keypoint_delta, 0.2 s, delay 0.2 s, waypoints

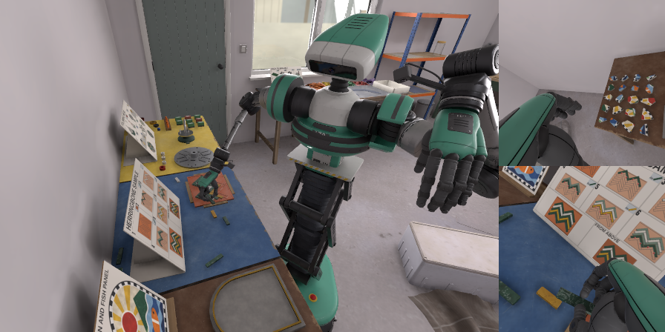R -163 784 902, 11 97 -23, -79 -6 -62, 4, tips 18 33 107, 18 58 109, 7 45 63, -10 43 56, -22 42 51. L 332 273 375, 0 100 0, 42 0 91, 96, tips 15 12 123, 21 -106 124, 4 -106 125, -13 -107 122, -28 -104 102. Base. Camera 837, 2 55 84, 100 -3 0

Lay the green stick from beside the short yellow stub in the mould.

R514496526506498498518498498t500505497i501493496m500500500r500501500l501499501 L498500498503499500503500500 B500500500
